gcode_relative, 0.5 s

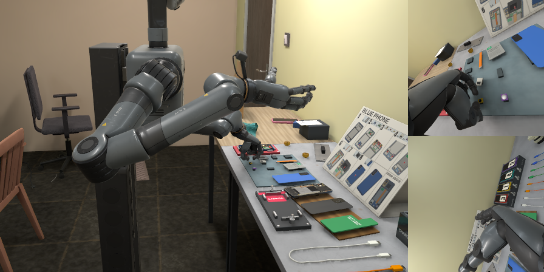R 433 -251 432, 61 77 17, 76 -51 -42, 96, tips 17 -13 122, 29 106 123, 6 107 125, -18 107 121. L 403 186 26, -3 0 -100, -85 -53 2, 5, tips 17 -31 108, 25 -61 108, 6 -44 75, -13 -40 67. Base. Camera 160 -1278 610, 3 95 -31, 100 -3 1

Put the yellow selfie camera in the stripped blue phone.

T2 G91 G1 X-0.6 Y-0.5 Z-12.2 A0.0 B0.0 C0.0 S4.5
